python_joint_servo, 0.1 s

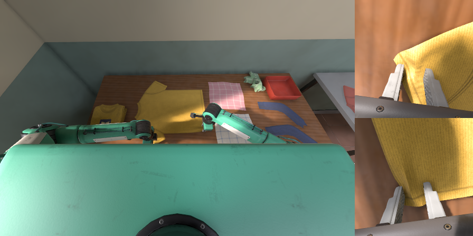R joints 21 37 -56 111 38 -91 -34, 418 -176 794, 0 0 -100, 100 0 0, 30. L joints 37 44 -88 122 39 -81 -9, 323 157 794, 0 0 -100, 100 0 0, 31. Torso joints 755. Base. Head 0 63. Camera 116 0 1526, 45 0 -89, 0 -100 0
right.servo_j([0.369, 0.645, -0.974, 1.934, 0.656, -1.587, -0.588])
right.gripper.move(0.030)
left.servo_j([0.653, 0.772, -1.541, 2.124, 0.681, -1.409, -0.153])
left.gripper.move(0.031)
torso.move(0.755)
base.move(0.000, 0.000, 0.000)
head.move(-0.002, 1.097)

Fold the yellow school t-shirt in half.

right.servo_j([0.371, 0.642, -0.974, 1.923, 0.656, -1.583, -0.593])
right.gripper.move(0.025)
left.servo_j([0.654, 0.769, -1.537, 2.111, 0.686, -1.404, -0.154])
left.gripper.move(0.025)
